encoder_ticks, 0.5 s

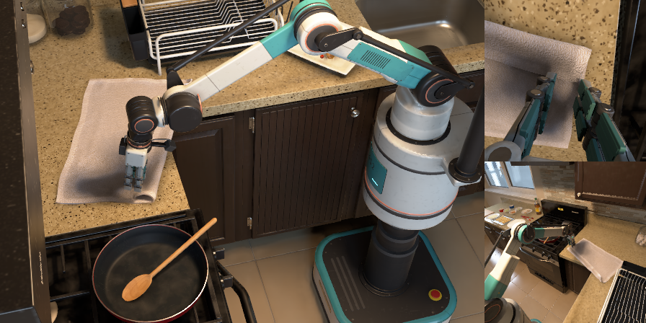R joints 0 56 119 -4 80 21, 859 -9 985, 16 -6 -98, 34 94 0, 33. Torso joints 182. Camera 892 1272 2446, -17 -65 -74, -97 25 1
2043,2687,3399,2005,2963,2285,33,182

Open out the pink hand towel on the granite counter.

2046,2712,3378,2030,2998,2542,33,182
